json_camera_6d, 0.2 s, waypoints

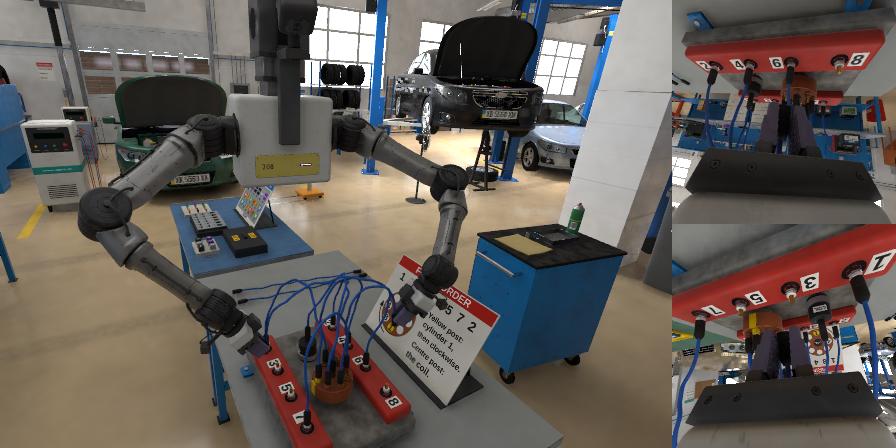R -199 324 936, 50 70 50, -36 -36 86, 17. L 178 263 1000, -59 78 22, 16 38 -91, 16. Base. Camera 849, 4 -93 -37
{"right": {"position": [-0.199, 0.324, 0.936], "rotation": [-0.786, 0.614, -0.073, -0.360, -0.359, 0.861], "gripper": 0.017}, "left": {"position": [0.178, 0.263, 1.000], "rotation": [0.791, 0.506, 0.345, 0.158, 0.376, -0.913], "gripper": 0.016}, "base": [0.000, 0.000, 0.000]}

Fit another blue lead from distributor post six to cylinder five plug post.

{"right": {"position": [-0.183, 0.351, 0.902], "rotation": [-0.758, 0.649, -0.064, -0.377, -0.356, 0.855], "gripper": 0.000}, "left": {"position": [0.196, 0.288, 0.952], "rotation": [0.768, 0.569, 0.294, 0.080, 0.371, -0.925], "gripper": 0.000}, "base": [0.000, 0.000, 0.000]}
